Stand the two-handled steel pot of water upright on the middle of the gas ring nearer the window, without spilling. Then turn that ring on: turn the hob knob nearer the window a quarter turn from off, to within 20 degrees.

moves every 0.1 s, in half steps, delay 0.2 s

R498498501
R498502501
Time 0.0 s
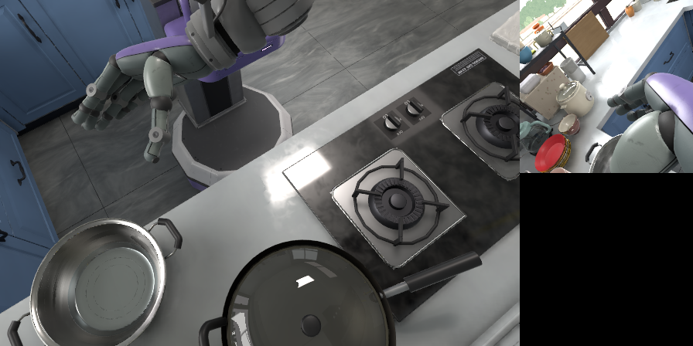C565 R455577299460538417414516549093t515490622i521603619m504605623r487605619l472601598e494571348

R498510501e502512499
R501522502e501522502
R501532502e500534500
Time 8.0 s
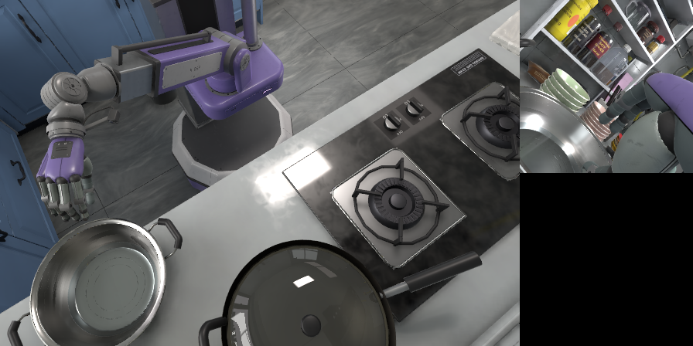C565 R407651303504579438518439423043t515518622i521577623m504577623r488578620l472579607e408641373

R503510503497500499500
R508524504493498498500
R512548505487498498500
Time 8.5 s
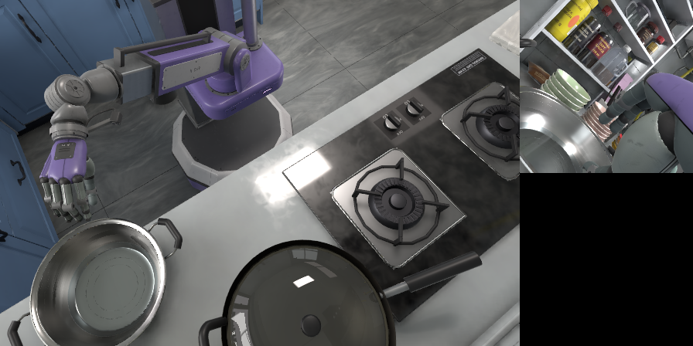C565 R408654303505576436518436425043t515518622i521577623m504577623r488578620l472579607e409647374

R505580482489500497500
R504572478493500498500
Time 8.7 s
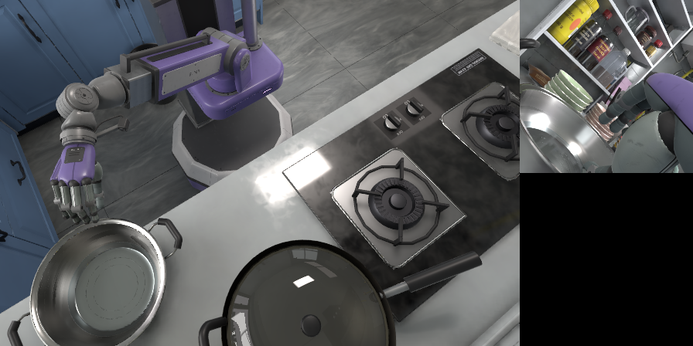C565 R409661303505573431518432429043t515518622i521577623m504577623r488578620l472579607e410657375

R502562479496500499500
R501552483
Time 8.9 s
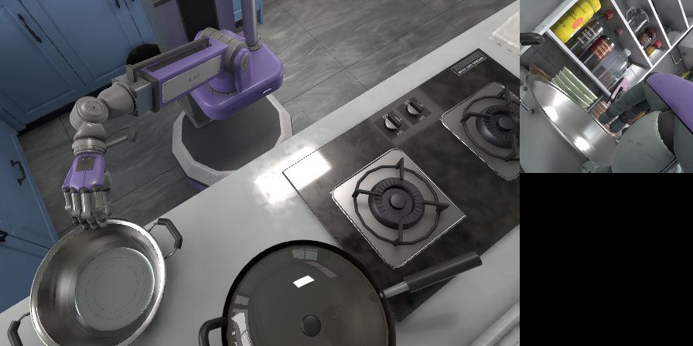C565 R410669301506570429518429432043t515518622i521577623m504577623r488578620l472579607e411665374

R502546485
R502536487
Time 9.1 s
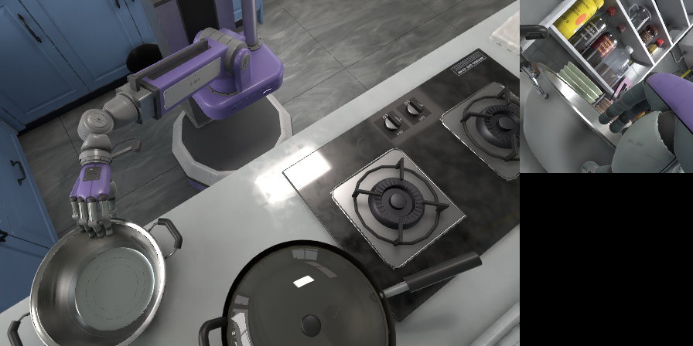C565 R410674299506569428518428433043t515518622i521577623m504577623r488578620l472579607e411667374

R501530489
R501516496
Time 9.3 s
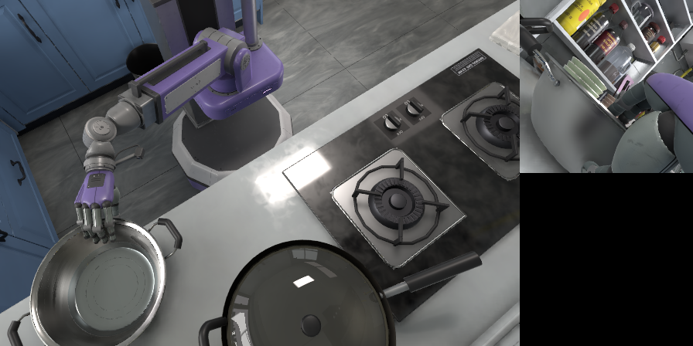C565 R410680297506569428518428433043t515518622i521577623m504577623r488578620l472579607e411673372

hold
hold
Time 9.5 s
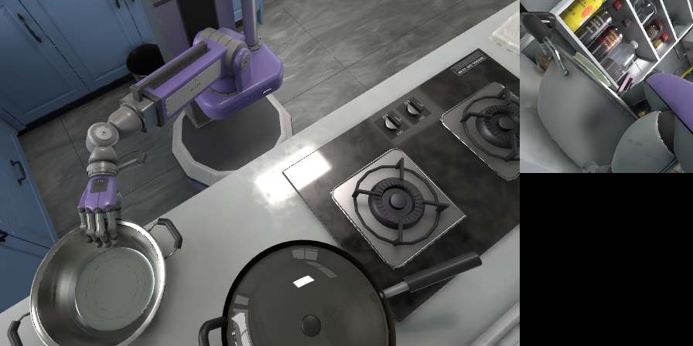C565 R410682297506569428518428433043t515518622i521577623m504577623r488578620l472579607e411674371

hold
Rt500504500i500499500m500497500r500496500l500489501
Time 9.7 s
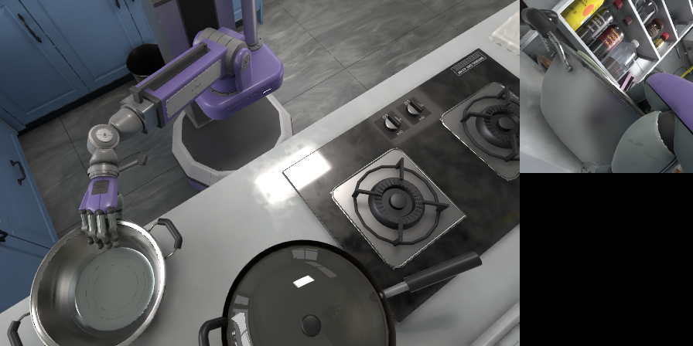C565 R410683296506569428518428433044t515518622i521577623m504577623r488578620l472579607e411675371

Rt500505500m500495500r500494500l500487501
Rt500505500m500495500r500494500l501492501
Rt500504500m500495500r500494500l501497500
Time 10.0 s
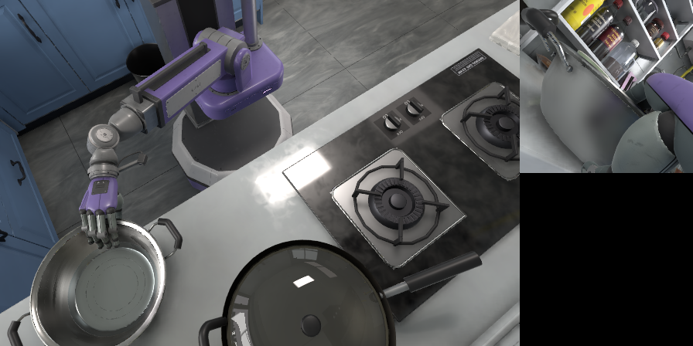C565 R410683296506569428518428433041t515520622i521577623m504575623r488576620l472574607e411674371

Rt500504500m500495500r500494500
Rt500504500m500495500r500494500
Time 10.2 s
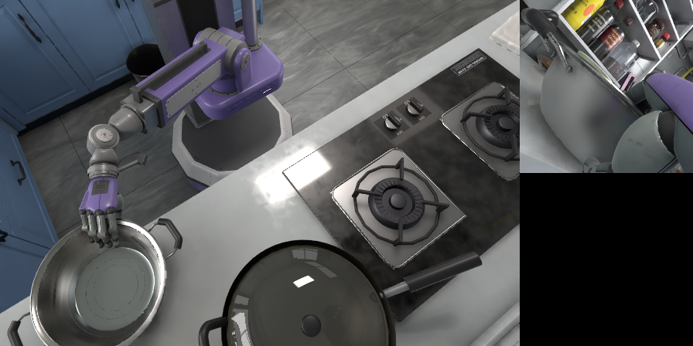C565 R410683296506569428518428433036t515523622i521577623m504572623r488572620l472572608e411674371

Rt500504500m500495500r500494500
Rt500504500m500495500r500494500
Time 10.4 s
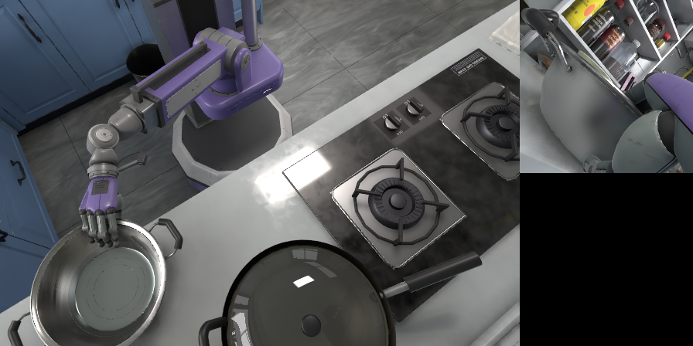C565 R410683296506569428518428433032t515525622i521577623m504568623r488568620l473572607e411674371

Rt500504500m500495500r500494500
Rt500504500m500495500r500494500
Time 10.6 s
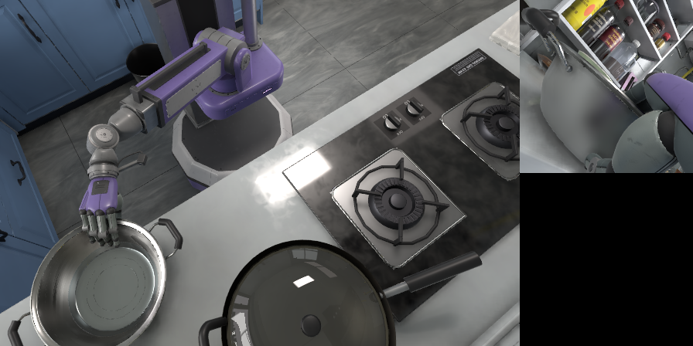C565 R410683296506569428518428433029t515527622i521577623m504566623r488565620l473572607e411674371

Rt500504500m500495500r500494500
Rt500505500m500495500r500494500
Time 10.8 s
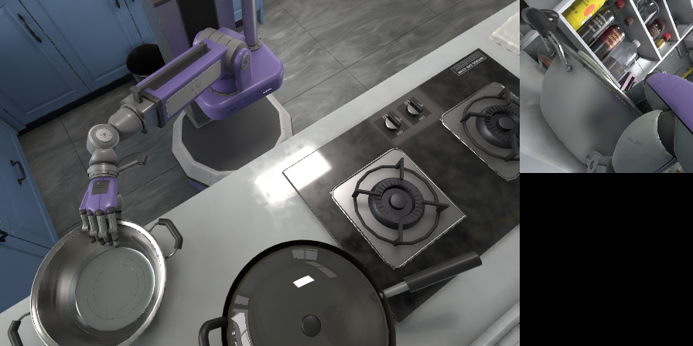C565 R410683296506569428518428433024t515530622i521577623m504562623r488561620l473572607e411674371

Rt500504500m500495500r500494499
Rt500504500m500495500
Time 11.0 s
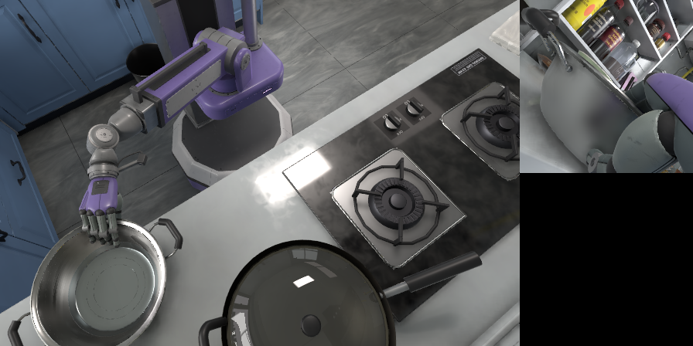C565 R410683296506569428518428433021t515532622i521577623m504560623r488558620l473572607e411674371

Rt499504500m500495500r500499500
Rt500506497i500495499m500499499r500507500
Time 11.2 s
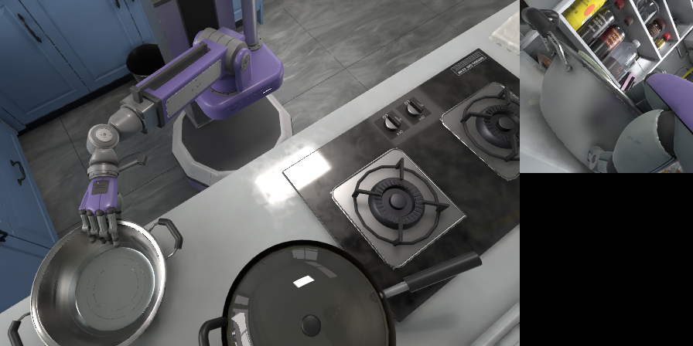C565 R410683296506569428518428433017t516535622i521577623m504557623r488554620l473572607e411674371

R501500502497500499500t502520490i500487498m500496497l500496500
Rt505533481i499480496m500493495
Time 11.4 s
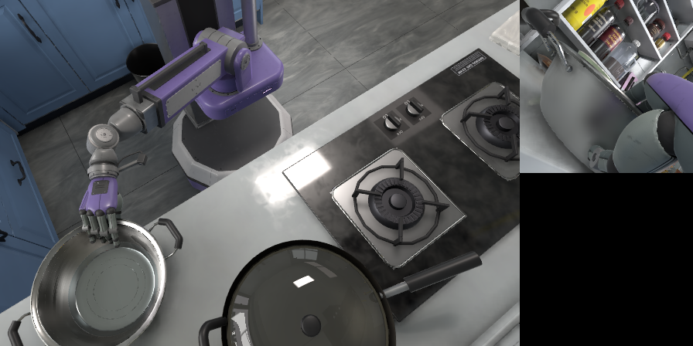C565 R410683296506569428518429432014t515536623i521576623m504553623r487554620l473572607e411674371

Rt505535478i499482496m501492495l500494500
Ri500487498m501493497r501494498
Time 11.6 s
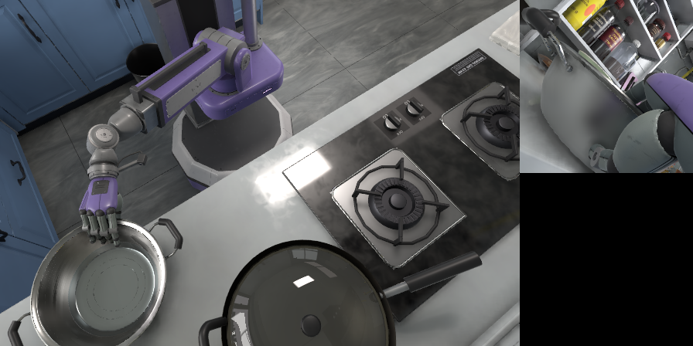C565 R410683296506569428519428433007t516538621i521569622m504551621r487559620l473572607e411674371

Rt505535478i500493499m501493497l500494500
hold
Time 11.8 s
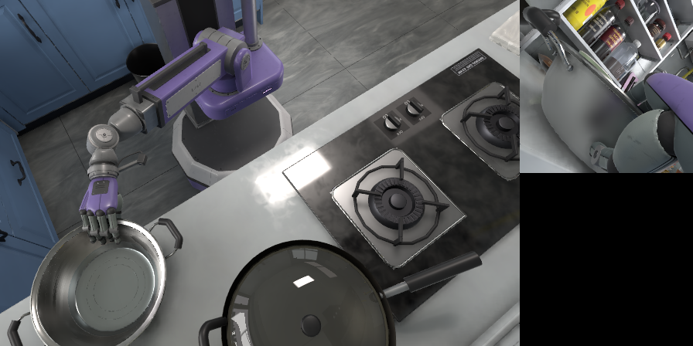C565 R410683296506570429518429432002t516539621i520563621m505550620r487560619l473570607e411674371

Rm500493496
hold
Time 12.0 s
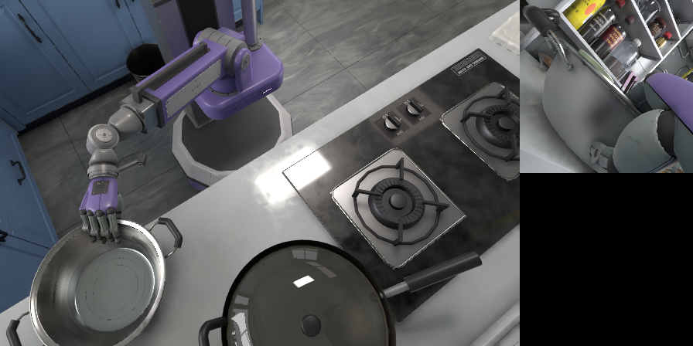C565 R410683296506570429518429432002t516539621i521563621m505550621r488555618l473568607e411674371

hold
R501496502
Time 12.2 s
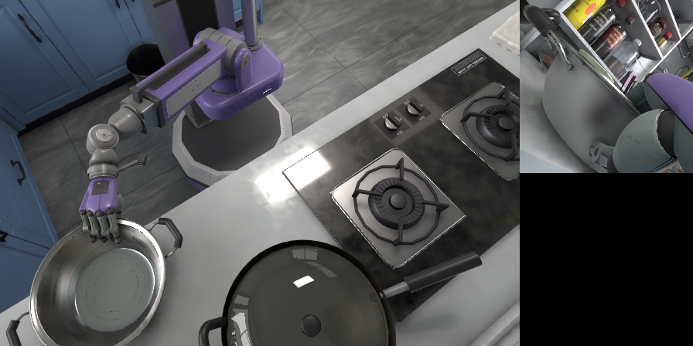C565 R410683296506570429518429432002t516539621i520563621m505550621r488554618l473568607e411674371

R499494503
hold
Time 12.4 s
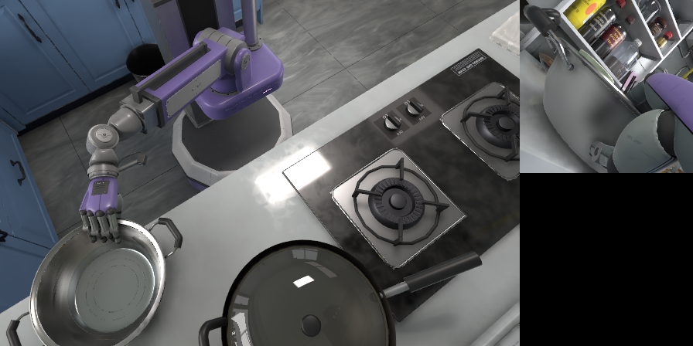C565 R410683296506570429518429432002t516539621i520562621m505550621r488554618l473568607e411674371

hold
hold
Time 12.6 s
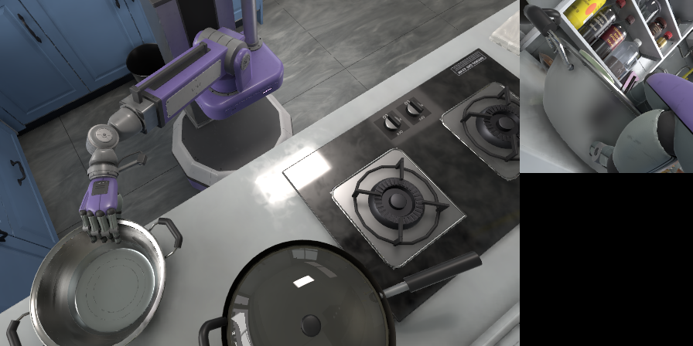C565 R410683296506570429518429432002t517539621i520563621m505550621r488554618l473568607e410674371

R501490502
R501484502493500498500
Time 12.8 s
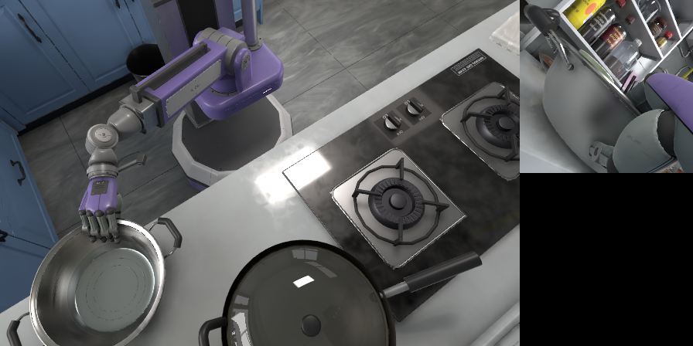C565 R410683296506570429518429432002t517539621i520563621m505550621r488554618l473568607e410674371

R499474504491500497500
R500462506488500495500
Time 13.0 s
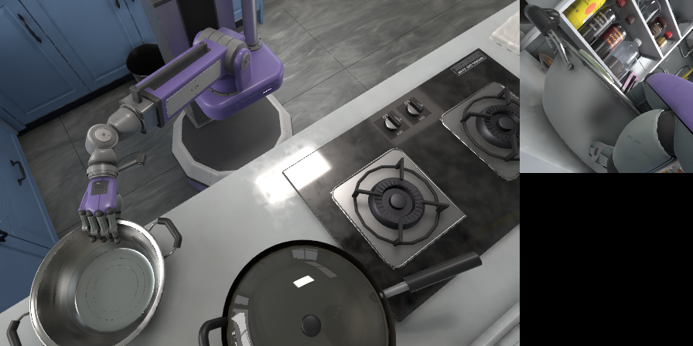C565 R410683296506570429518429432003t517538621i520563621m505549620r488554618l473568607e410673371

R500448508486500496500t502535478l501498500
R500442508484500496500
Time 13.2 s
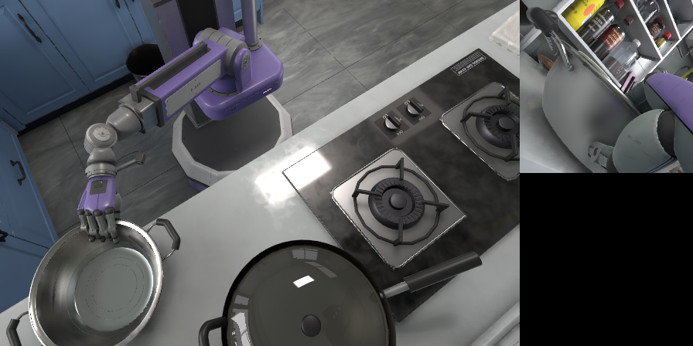C565 R410681296507569428518429432004t518538621i520565621m505548620r488554618l473567607e410672371

R499440511484500496500
R499448509484500496500t501537477i501491498m500496498
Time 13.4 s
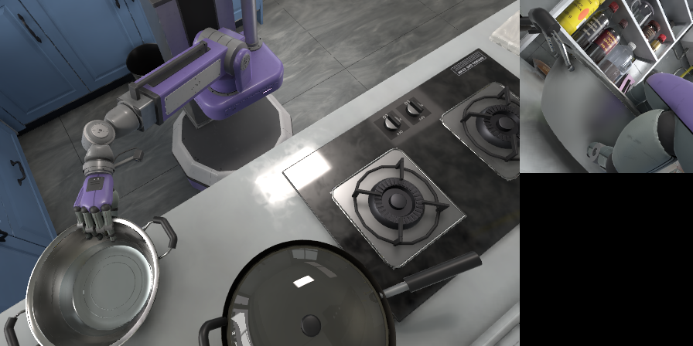C565 R410676297508568427516427434004t518537622i520565621m505548620r488554618l473567607e410669372

R500462506t501536478
R501476504489500499500t501537477
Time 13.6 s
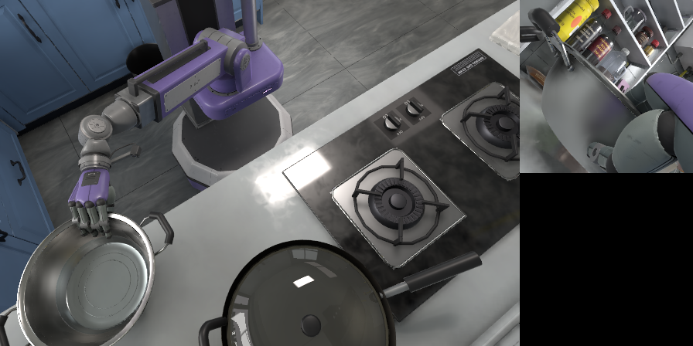C565 R409670298509566425515425436004t518537622i520565621m505548620r488554618l473567608e409666372

R501486504
Rt501536478i500493499
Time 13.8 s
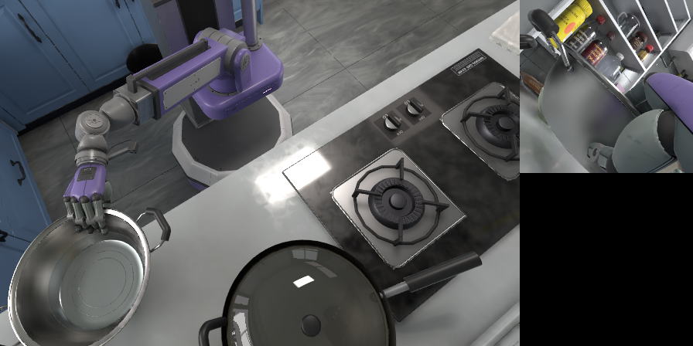C565 R409668298509564424515424437004t518537621i521564621m505548620r488554618l473567608e409665373

Rt501537477
Rt500536478
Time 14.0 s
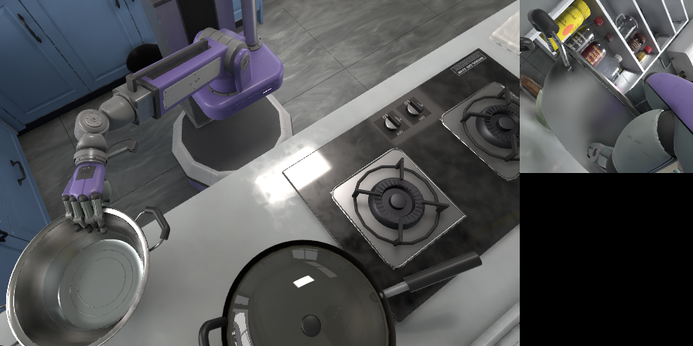C565 R409667298509564424515423438004t518537622i521564621m505548620r488554618l473567608e409665373

hold
R505490503
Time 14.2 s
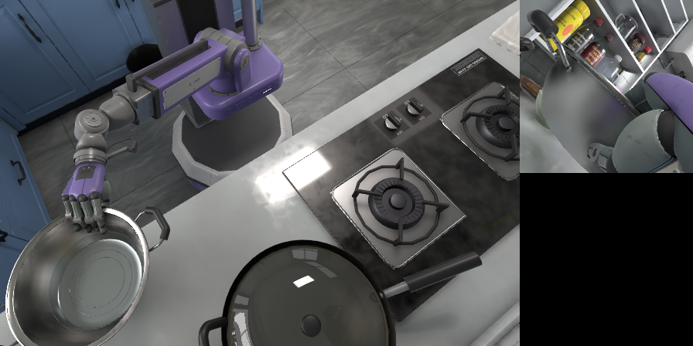C565 R409667298509564424515423438005t517537622i521565622m505548620r488554618l473567608e409665373

R514486504495500504500
R528476504
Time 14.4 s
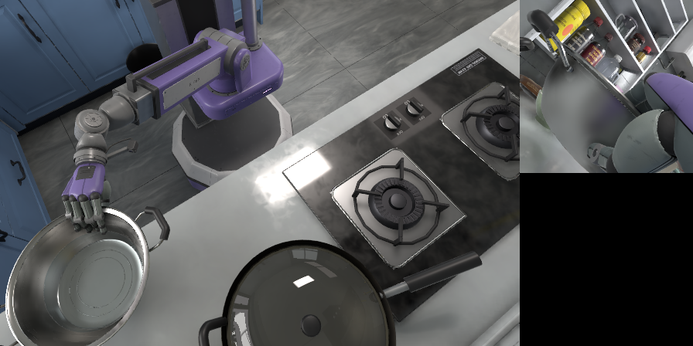C565 R409667298509564424515423438005t517537622i521566622m505548620r488554618l473567608e409665373

R543466503495500506500
R561452502495500506500
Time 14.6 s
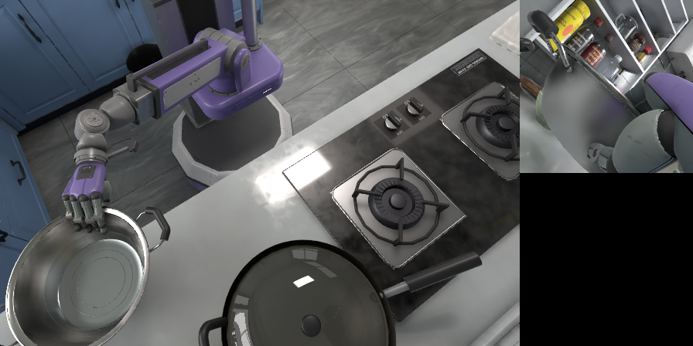C565 R411666298508565424516424437005t517537622i521566622m505547620r488554618l473567608e411663373

R576440504
R591432503493500504500
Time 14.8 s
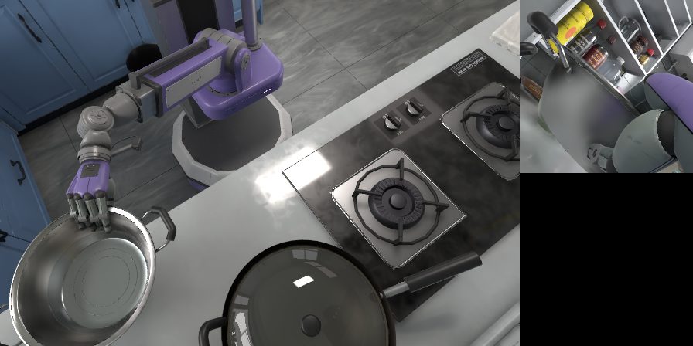C565 R415663298507565425517425436005t517536622i521566622m505547620r488554618l473567608e416660373

R597428503493498504500
R599426503493498504500
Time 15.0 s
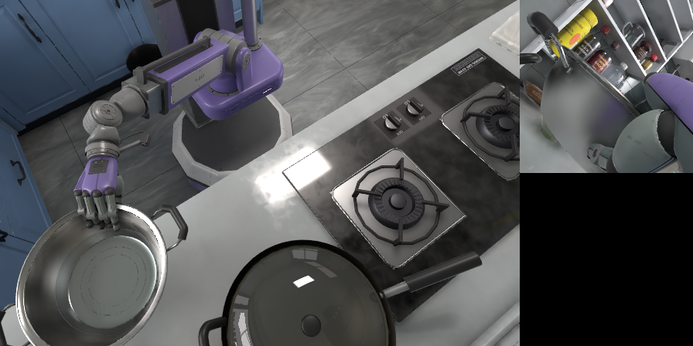C565 R421659298507566425517425436005t517536622i521566622m505547620r488554618l473567608e420657373

R601426502495498504500t500537478m499498498l501498500
R604432503
